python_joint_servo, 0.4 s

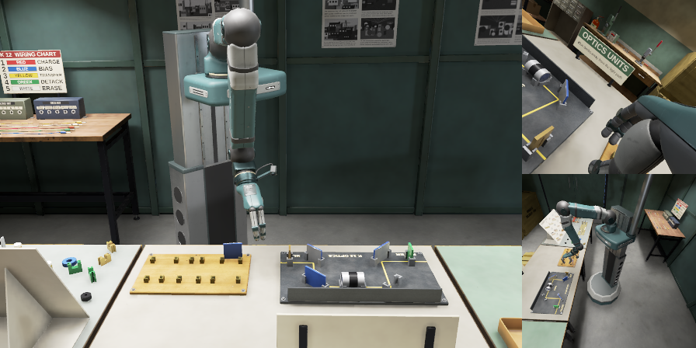R joints 26 73 124 -64 9, 438 -159 112, 19 2 -98, 83 -54 15, 34, tips 15 22 124, 21 71 125, 4 71 125. Torso joints 862. Base. Camera 1389 -855 728, -75 56 -35, 60 80 -2
arm.servo_j([0.448, 1.280, 2.171, -1.110, 0.160])
arm.gripper.move(0.034)
arm.move_thumb(0.015, 0.022, 0.124)
arm.move_index(0.021, 0.071, 0.125)
arm.move_middle(0.004, 0.071, 0.125)
torso.move(0.862)
base.move(0.000, 0.000, 0.000)

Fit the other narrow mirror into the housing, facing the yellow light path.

arm.servo_j([0.598, 1.323, 2.208, -1.110, -0.015])
